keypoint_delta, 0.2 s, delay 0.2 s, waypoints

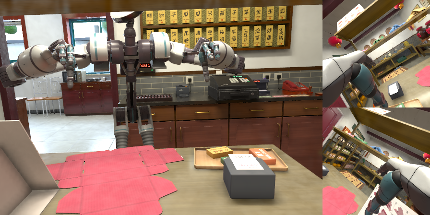R -346 30 885, 24 76 -60, 29 -65 -71, 119, tips 21 -14 152, 30 130 154, 6 130 155. L 203 35 995, 2 77 -64, -3 64 77, 119, tips 22 14 152, 30 -130 154, 6 -130 154. Base. Camera 386, -1 19 98, 100 4 0

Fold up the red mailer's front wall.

R500501499500499500500500500t500500500i500500500m500500500 L501500498499501501499501500 B482425496
